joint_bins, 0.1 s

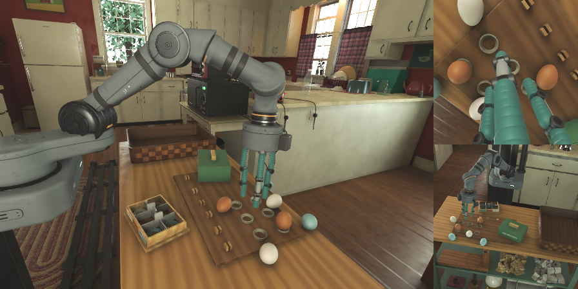R joints -20 47 44 72 -28 77 43, 589 -178 104, -6 -8 -100, -100 -1 6, 53. Torso joints 655. Base. Camera 277 -580 434, 40 85 -35, 91 -42 4

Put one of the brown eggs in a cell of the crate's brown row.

144 108 140 105 122 142 122 106 128 128 128 128
